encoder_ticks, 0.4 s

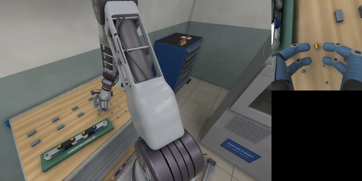R joints 22 41 116 45 42 -52, 727 -64 50, 5 49 -87, 99 -16 -3, 25, tips 18 -21 131, 18 20 131, -18 20 130, -18 -20 130. Torso joints 464. Base. Camera 242 127 604, 51 -57 -65, -74 -67 0
2301,2514,3362,2563,2526,1457,25,18,-21,131,18,20,131,-18,20,130,-18,-20,130,464,0,0,2048

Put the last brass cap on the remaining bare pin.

2230,2481,3390,2404,2389,1660,25,18,-21,131,18,20,131,-18,20,130,-18,-20,130,464,0,0,2048
